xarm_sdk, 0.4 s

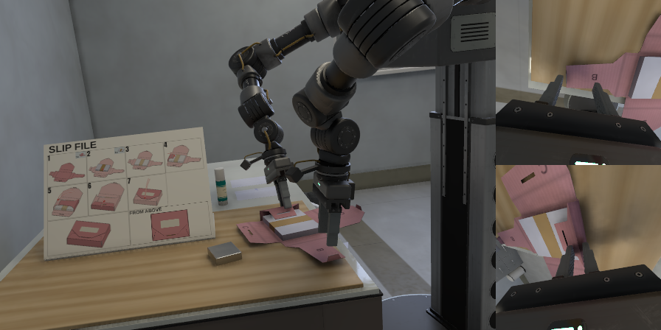R 396 -103 43, -1 43 -90, 2 -90 -43, 17. L 410 191 71, 11 -5 -99, -17 -99 3, 56. Base. Camera 755 966 432, -23 -94 -23, -96 26 -10
right.set_servo_cartesian([396.4, -103.4, 43.3, -154.7, 0.0, 1.1])
right.set_gripper_position(132)
left.set_servo_cartesian([409.9, 190.8, 71.5, 178.4, -6.9, -9.6])
left.set_gripper_position(435)
base.move(0.0, 0.0, 0.0)

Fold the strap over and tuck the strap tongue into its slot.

right.set_servo_cartesian([396.7, -104.1, 40.9, -155.0, 0.0, 1.0])
right.set_gripper_position(130)
left.set_servo_cartesian([409.7, 258.3, 44.6, 181.2, 0.0, 0.8])
